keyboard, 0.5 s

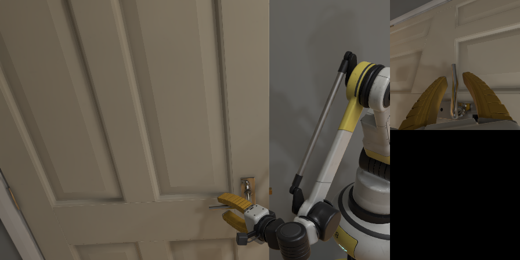R -2 828 818, -60 25 76, -16 -97 20, 41. Camera 1849, -6 56 83, 99 10 0

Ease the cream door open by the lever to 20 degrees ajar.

> d40 r19 s53 z70
